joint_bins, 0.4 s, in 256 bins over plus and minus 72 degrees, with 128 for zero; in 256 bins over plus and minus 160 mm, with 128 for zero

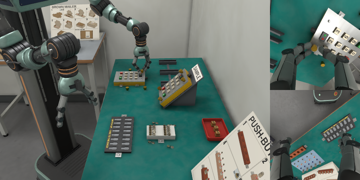R joints 14 -7 100 -7 -114 -91, 477 -203 202, 0 0 -100, 0 100 0, 126, tips 0 -75 146, 12 74 147, -12 74 147. L joints -21 34 101 33 -78 66, 307 402 56, 0 0 -100, -51 -86 0, 18, tips 0 18 145, 12 -17 146, -12 -17 147. Torso joints 889. Base. Camera 1031 -570 679, -53 66 -54, 79 61 -4

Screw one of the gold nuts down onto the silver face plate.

128 128 128 128 128 128 255 128 128 128 128 128 128 128 128 128 128 128 128 128 128 214 38 128 128 128 128 128 128 128 128 128 128 128 128 128
